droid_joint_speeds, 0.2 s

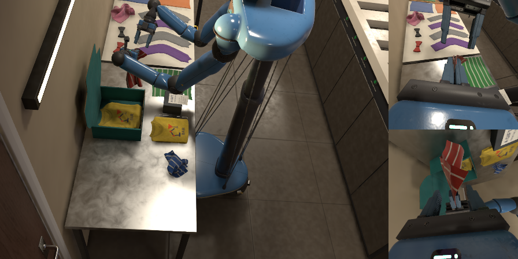R joints 6 20 97 49 -109 -70, 555 -104 309, 8 72 -69, -99 10 0, 60. L joints -7 26 77 62 -95 102, 566 -40 296, -9 -88 -47, -99 10 0, 7. Torso joints 813. Base. Camera 52 1448 1653, 4 -62 -79, -96 -23 13

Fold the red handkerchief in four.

[-0.13, -0.04, -0.07, -0.06, 0.16, 0.00, 0.36, 0.00, 0.00, 0.00, 0.00, 0.00, 0.00, 0.96, 0.000, 0.000, 0.000, 0.00]
